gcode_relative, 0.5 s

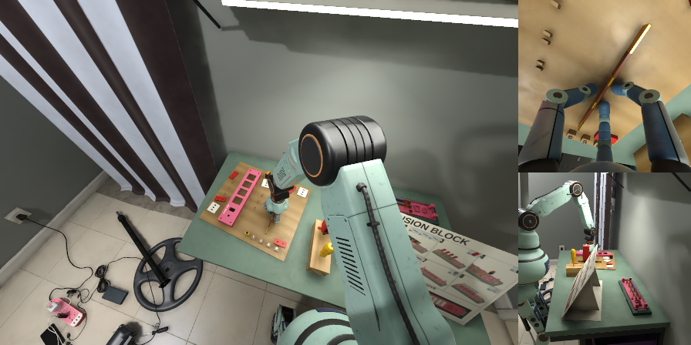R 403 264 27, 0 0 -100, -14 -99 0, 26, tips 0 -21 146, 18 11 147, -18 10 146. Base. Camera 40 231 803, 58 17 -79, 29 -96 0

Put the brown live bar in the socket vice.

G91 G1 X-0.2 Y-0.2 Z-4.1 A0.0 B0.0 C0.0 S12.9
M100 (thumb) 0.0 8.3 -0.4
M100 (index) -7.2 -4.0 -0.7
M100 (middle) 6.5 -3.0 -0.3
